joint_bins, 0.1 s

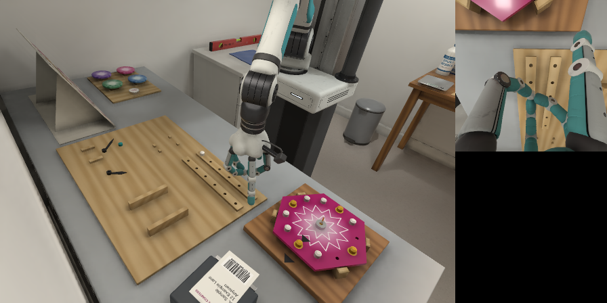R joints -29 33 101 0 46 82, 535 263 876, 0 0 -100, 60 -80 0, 10, tips 0 -12 132, 100 -33 140, 7 11 132, -8 11 132, -90 -30 145. Torso joints 642. Base. Camera 975 635 1378, -56 -57 -60, -75 65 8

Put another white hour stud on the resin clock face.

120 131 122 128 131 136 0 128 128 128 128 128 128 128 128 128 128 128 128 128 128 128 128 128 128 128
